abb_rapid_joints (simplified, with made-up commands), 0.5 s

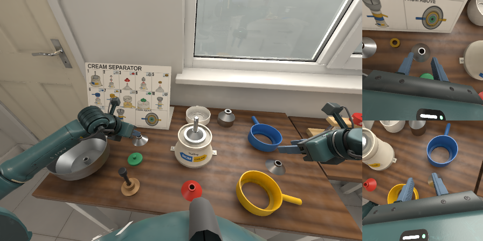R joints 66 86 -75 129 -108 49 18, 432 -293 165, 53 28 -80, 49 -87 2, 46. L joints 26 52 -32 116 -138 73 29, 500 259 89, 56 -12 -82, -22 -98 -1, 45. Torso joints 338. Base. Camera 112 10 532, 73 9 -67, 12 -99 0
T_ROB_R: MoveAbsJ [66.4,86.5,-74.8,128.7,-108.3,48.9,17.6], v10, fine, tool0;
T_ROB_R: g_MoveTo 46.2;
T_ROB_L: MoveAbsJ [25.5,51.6,-32.0,116.1,-138.3,73.2,28.9], v10, fine, tool0;
T_ROB_L: g_MoveTo 45.5;
Set_torso [337.5];
Set_base [0.0,0.0,0.0];

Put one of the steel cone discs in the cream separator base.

T_ROB_R: MoveAbsJ [58.4,87.2,-80.0,124.5,-122.2,43.6,33.1], v200, fine, tool0;
T_ROB_L: MoveAbsJ [25.4,51.5,-32.0,116.1,-138.6,73.4,29.5], v10, fine, tool0;
